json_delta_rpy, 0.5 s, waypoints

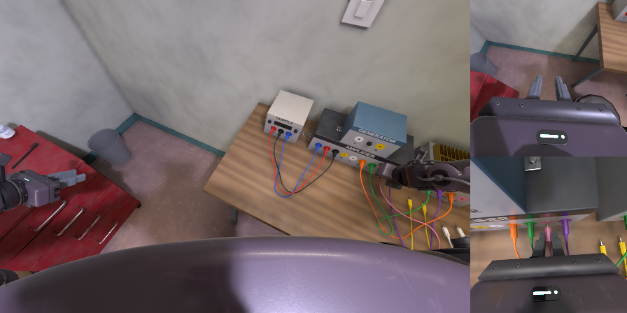R 401 -589 838, 43 -25 -87, -50 -87 0, 12. L 383 454 987, 65 -31 -70, -43 -90 1, 27. Base. Camera 120 -4 1477, 53 -3 -85, -6 -100 0

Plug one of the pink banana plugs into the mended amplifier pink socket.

{"right": {"position": {"x": 9.1, "y": -5.5, "z": 1.4}, "rotation": {"roll": 0.0, "pitch": -0.8, "yaw": -0.5}, "grip": 0.00}, "left": {"position": {"x": 0.6, "y": -0.9, "z": 0.1}}, "base": {"forward": 0.0, "left": -0.1, "turn_left": 0.0}}
